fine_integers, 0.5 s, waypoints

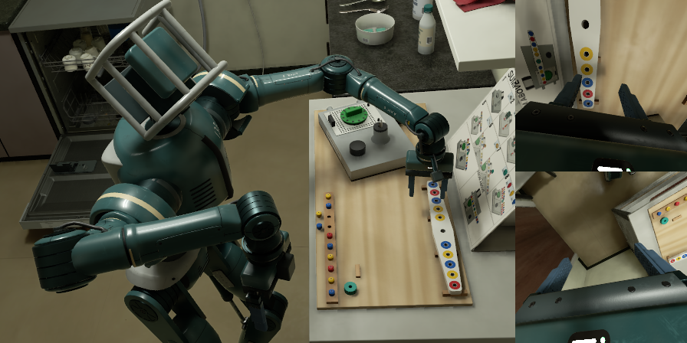R 382 -292 338, 0 0 -100, 0 100 0, 110. L 559 289 88, 0 0 -100, -99 -13 0, 65. Base. Camera 709 -885 1236, -35 66 -66, 92 36 -13
38165,-29200,33845,1,31410,-15,11000,55929,28903,8842,23606,-20724,-68,6540,0,0,0

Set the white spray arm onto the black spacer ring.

38166,-29213,33836,2,31416,1,11000,61348,21733,5537,25400,-18450,1,6540,-8,14,1
